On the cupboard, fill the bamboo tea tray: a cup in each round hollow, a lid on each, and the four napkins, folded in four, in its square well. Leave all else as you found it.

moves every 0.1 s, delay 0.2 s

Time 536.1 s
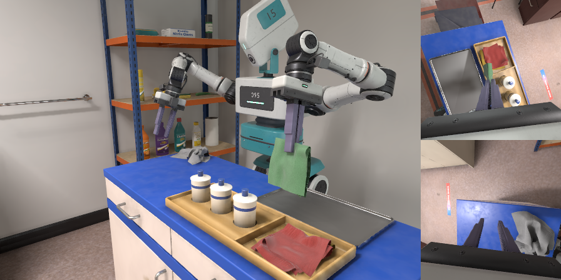C515 R448581569471594481579534551040e468504656 L551561426487595471414475456003e624523474

L498501463497494504500
L495501463497494504500
L493501464497495504500
L492502467496495504500
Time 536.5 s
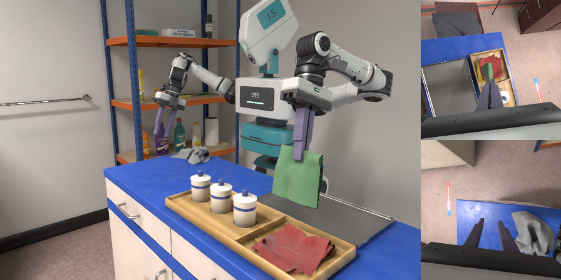C515 R448581569471594481579534551040e469504656 L551561413484593468419469451003e621523473

L489502473496494504500
L487502478497494504500
L486504483497497503500
L486506486498499502500
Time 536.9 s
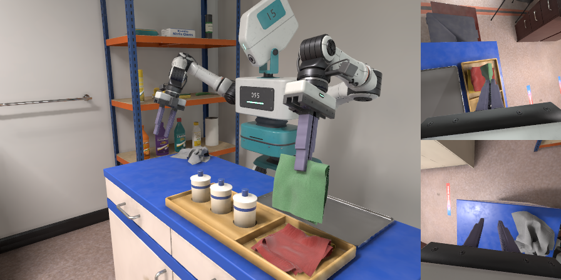C515 R448581569471594481579534551040e469504656 L548562397481591462426462445003e612523472

L487508488498500502500
L487510489498500502500
L488512490498500502500
L488514491498500502500
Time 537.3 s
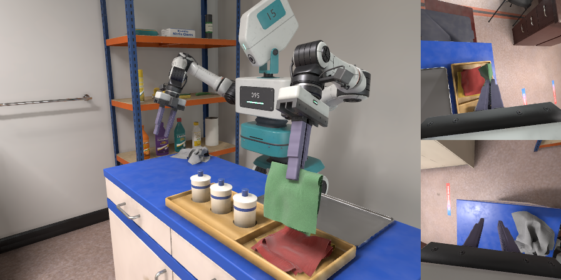C515 R448581569471594481579534551040e469504656 L541565390479589459429458444003e605524471

L488515491498500503500
L489514493
L493509496
hold
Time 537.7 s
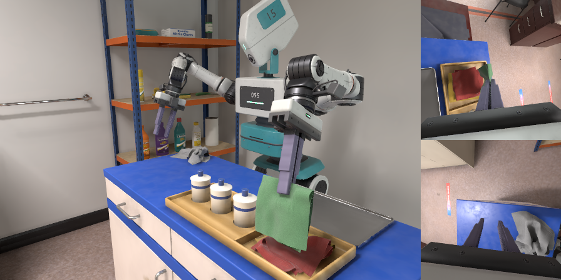C515 R448581569471594481579534551040e469504656 L536571386477587457430454445003e600527471

hold
hold
hold
hold
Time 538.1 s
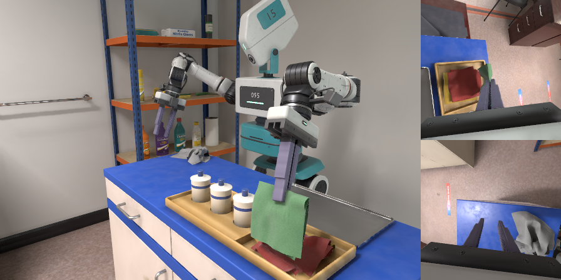C515 R448581569471594481579534551040e469504656 L534573385476587456430453446003e599528471

hold
hold
hold
L500500500500500501500
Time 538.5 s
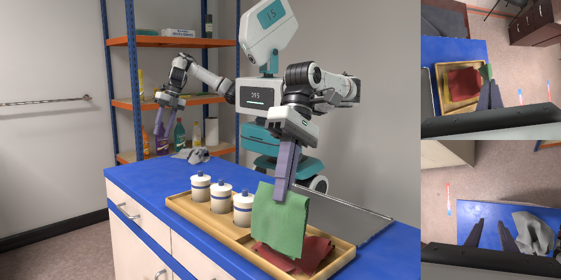C515 R448581569471594481579534551040e469504656 L534573385476587456430453446003e599528471

hold
hold
L500500500
hold
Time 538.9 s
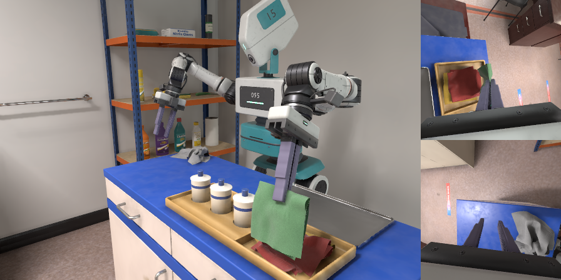C515 R448581569471594481579534551040e469504656 L534573385475587456431453446003e599528471

hold
hold
hold
L490500493498500502500
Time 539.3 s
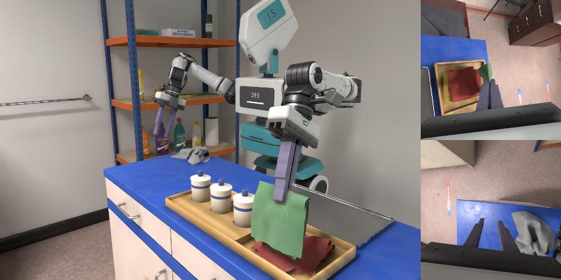C515 R448581569471594481579534551040e469504656 L534573385475587456431453446003e599528471

L480500487497500504500
L478501487496500504500
L481500488495499504500
L487499490495499505500
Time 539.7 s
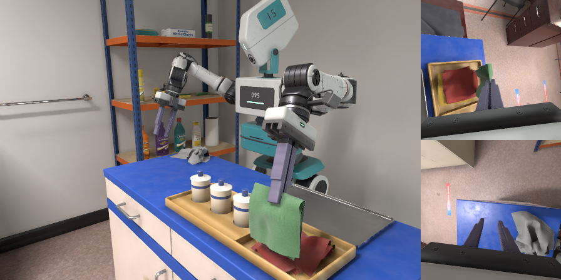C515 R448581569471594481579534551040e469504656 L530573382473585455432450447003e594529471

L491501494496500505500
L496503497
L499505500499500502500
L500508501
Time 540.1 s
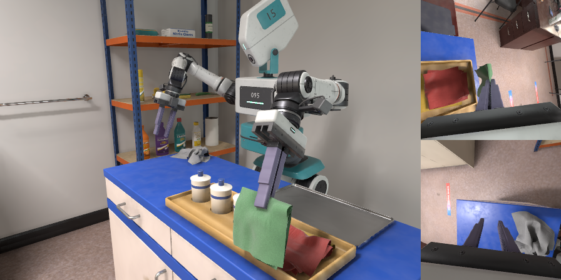C515 R448581569471594481579534551040e469504656 L524573379468580449436442450003e591530472

L501511501500500501500
L501512501500501501500
L503511501
L503508502499500501500
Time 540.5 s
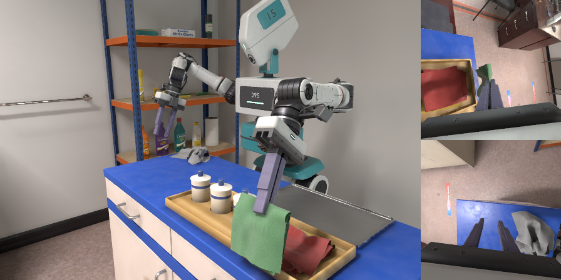C515 R448581569471594481579534551040e469504656 L524577379466579449437441450003e594532471

L505507504
L507506506499500501500
L510505508
L512505509500500501500
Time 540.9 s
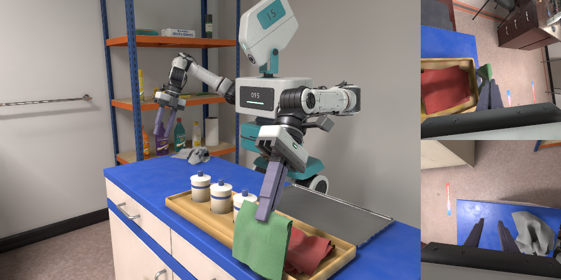C515 R448581569471594481579534551040e469504656 L525581380465578448437439451003e600534470

L512505510500500501500
L512505510500500501500
L512505509500500501500
L511506508499500501500
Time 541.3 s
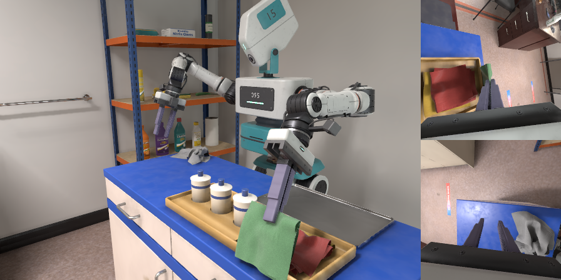C515 R448581569471594481579534551040e469504656 L530583383464577447438438452003e610535469

L510506508
L511506509500500501500
L511506509
L511506508500500501500
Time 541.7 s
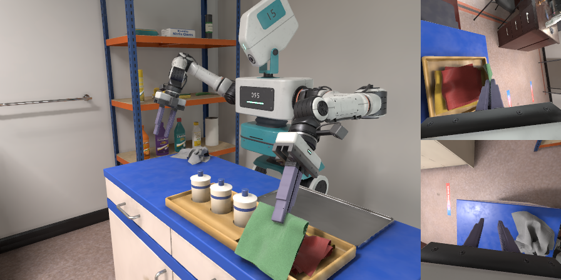C515 R448581569471594481579534551040e469504656 L535586387463576446439437452003e619536470

L510506508
L510506508
L510506508499500501500
L509506507
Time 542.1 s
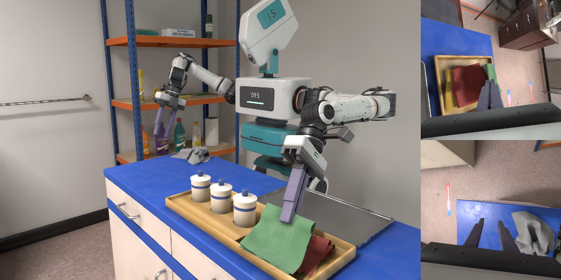C515 R448581569471594481579534551040e469504656 L540588391462575446440436452003e626538471

L508506507
L508506507500500501500
L508506506
L507506505
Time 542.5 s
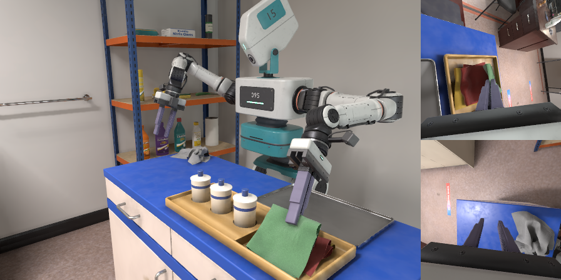C515 R448581569471594481579534551040e469504656 L544591394462574445440435453003e632540473

L506505505499500501500
L506505505
L506506505
L505506505
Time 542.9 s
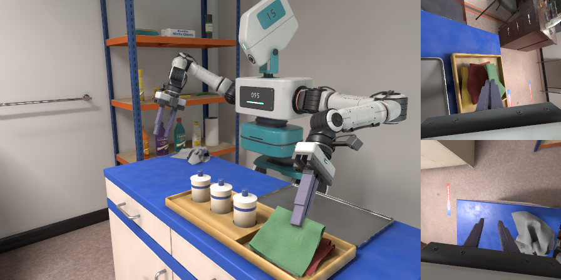C515 R448581569471594481579534551040e469504656 L547593397461573445441434454003e637541475

L505505504499500501500
L505505503
L505505503
L503503502
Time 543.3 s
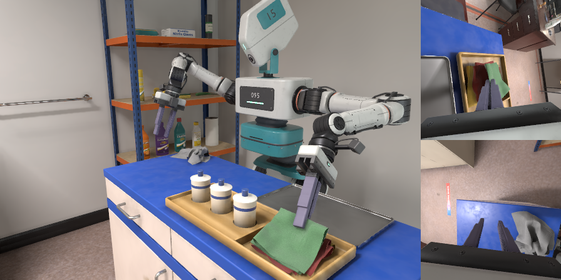C515 R448581569471594481579534551040e469504656 L549595399460572444442433454003e640542476

hold
hold
hold
hold
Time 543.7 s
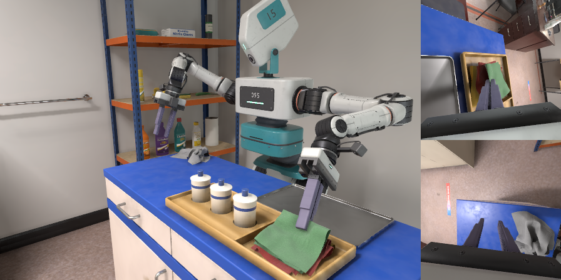C515 R448581569471594481579534551040e469504656 L551597400460572444442432454003e642543477

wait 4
L499500499499500501510
L498499499499500501513
L499499499
L500498500500500500515
L502496502
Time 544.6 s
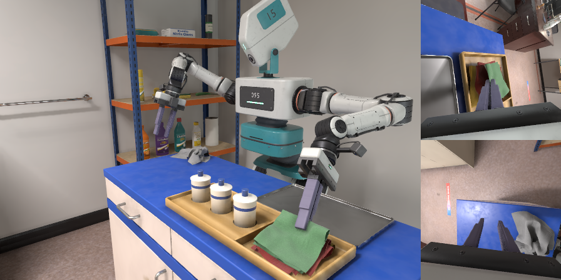C515 R448581569471594481579534551040e469504656 L550597399459571443443431455013e642543477

L504494505
L506493508
L508492509
L508490510
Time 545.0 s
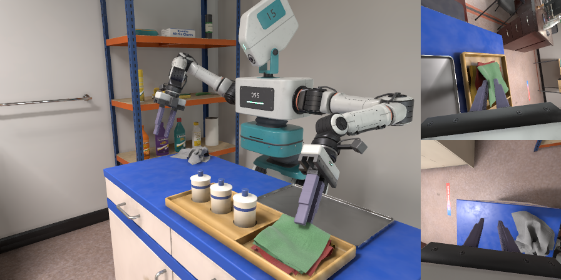C515 R448581569471594481579534551040e469504656 L551595401459571443443431455018e643543477

L508490511500501500503
L509489511
L510488511500500500504
L510487512
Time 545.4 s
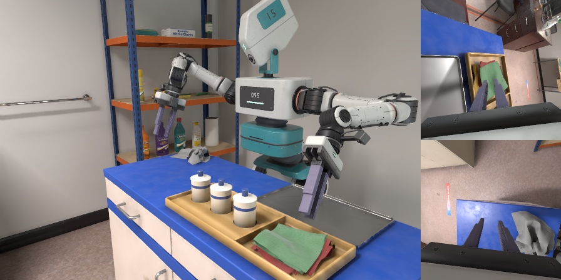C515 R448581569471594481579534551040e469504656 L554591405459571443443431456018e647543480

L510487513
L511487513
L510487512
L506491508501500500503
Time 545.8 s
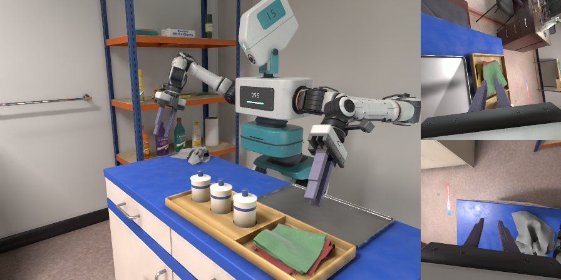C515 R448581569471594481579534551040e469504656 L559585411459571443443431456022e653544484

hold
hold
hold
hold
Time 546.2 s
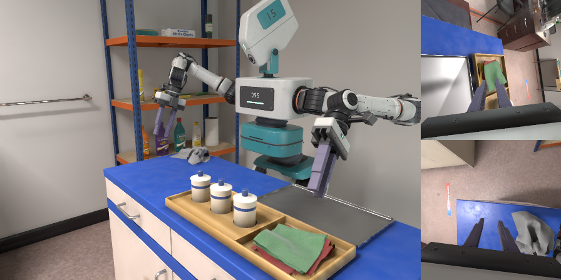C515 R448581569471594481579534551040e469504656 L562582414459572444443432455025e656545486

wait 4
L497496513502501498500
R501500500 L495491527505502496500
R501500501500500499500 L493489532507502495500
L493489532507502494503
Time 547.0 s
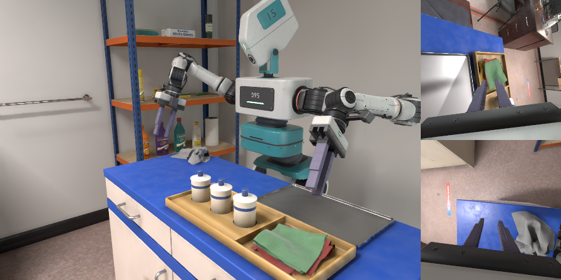C515 R448581569471594481579534551040e469504656 L561581417460574446441434454025e655545486

R500501500501500499500 L492490532507503494500
R501501500 L491491531507502495500
R501500500500500499500 L490492531507502495500
R501500501 L490493531507502494500
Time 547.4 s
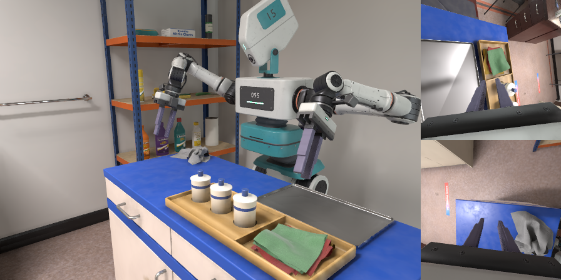C515 R449581569473595482579533551040e468504655 L558576432465582455434444450028e651543483

R500500501500500499500 L489494531507503494500e482488491
R501501501 L488495530507503495500e482486492
R501501501500500499500 L487497530507502495503
R501500501500499499500 L486498529507502495500
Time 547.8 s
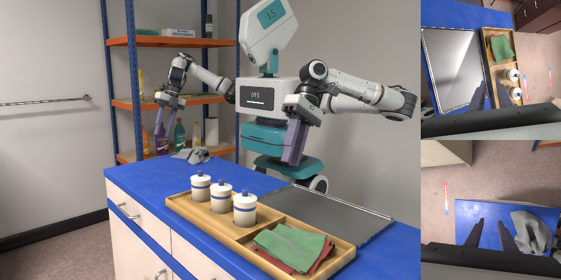C515 R449581569474595482580532551040e468504656 L553573445470589465428455447028e644539479

R501500501501498499500 L484499529506502496500
R501501501501497498500 L483500529505501498504
R501501501501496498500 L483501530505500499500
R502501502501495498500 L482501530506501499500
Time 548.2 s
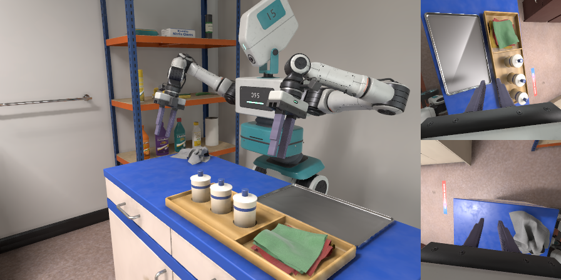C515 R450581570476595482579530553040e468505656 L547572458475593474424465446032e636534475

R502501502502495498500 L481500530505501499500
R502502502502496498500 L480500530505500499500
R502502502501496498500 L480501530505500499500e477488497
R502501502501496498500 L480502530506501499503e476488498
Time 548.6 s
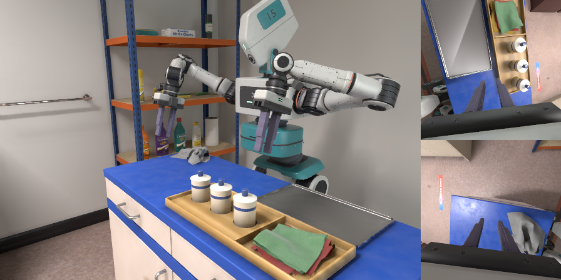C515 R450582571480596483576526559040e468506657 L539572471477595481423470444032e627530473

R502501502501496498500 L479501530506501499500e476491498
R503502501502496498500 L479501530505501499500e473492499
R503502502502496498500 L479501531505501499500e474492500
R503502503501496498500 L479502530505500499504
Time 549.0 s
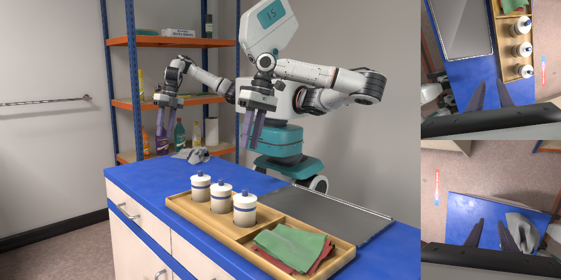C515 R451582571484597483573523564040e467507657 L530573485479597489422476442032e616525472

R503502503501496498500 L479502530505500499500
R503502503501496498500 L479502530505501499500
R502502502501496498500 L479502529505501499500
R502502502502495498497 L480502529506500499500
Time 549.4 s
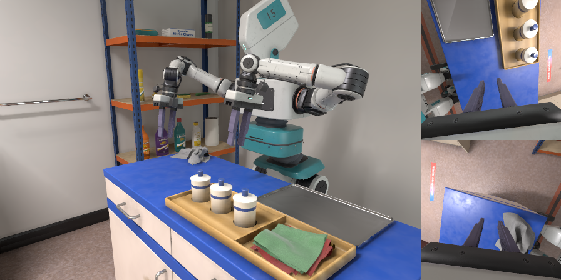C515 R453583572488598485570519569040e467508657 L521573498481598496421482441036e603522472

R503502503502496498500 L480502528505500499500
R504503503501496498500 L480502528505501499503
R503503503501496498500 L481503528504501500500
R503503503502496498500 L482504527503501500500e476495509
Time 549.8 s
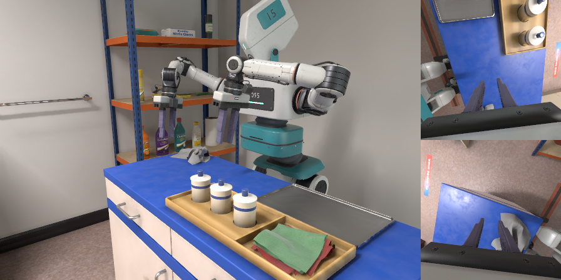C515 R454584574492599486566516574040e466509657 L512574511483599503421489440036e591520474

R504503503502496497500 L482505527
R504503503501496497500 L481506528502500500500
R503503503501496497500 L481509527503500499500
R504503503502496497500 L482509526503501499500
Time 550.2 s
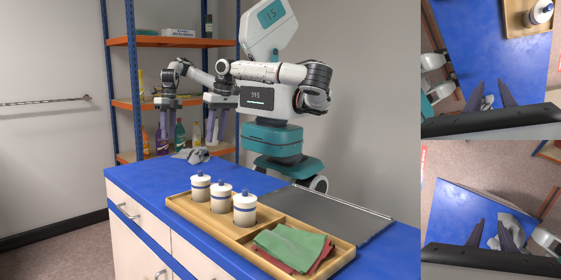C515 R455586575497599488561512578037e465510657 L504576523484598507420491441039e579518478

R505504504502496497500 L482510526502501500500
R505505504502496498500 L482511526502500500500
R504505504502496498500 L482512526502500500500
R505504504502496497500 L482513525502501500500
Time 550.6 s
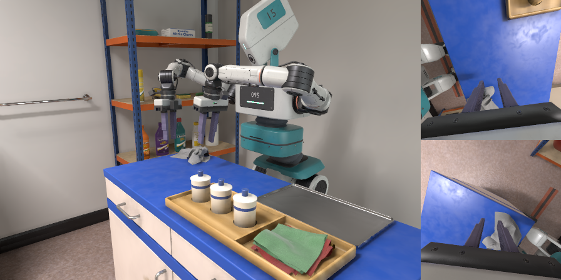C515 R457587576501600490557507582037e465512657 L496581535486598511419495441039e568520484

R505504504501496497500 L482514525502501500500
R505505504501496497500 L482514525502500499500
R506505504502496497500 L482514526503500499500
R505505504502496498500 L484513523
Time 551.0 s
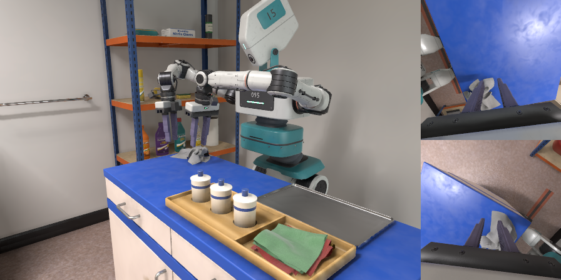C515 R459589578505600493552504585037e464513657 L489586545487598514419497442039e558522490

L491508514501501501500
R501501501500499499500 L497502505
hold
hold
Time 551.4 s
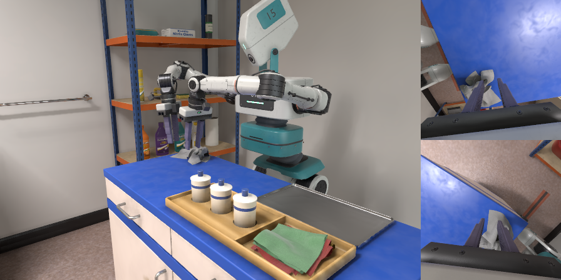C515 R461591579509600495548500588037e464514657 L483591554488598516418499442039e550525497

hold
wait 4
R500509500 L499510500500498499500
R500519500e499503498 L499519500500497499500
R499524501 L499523500500497500500
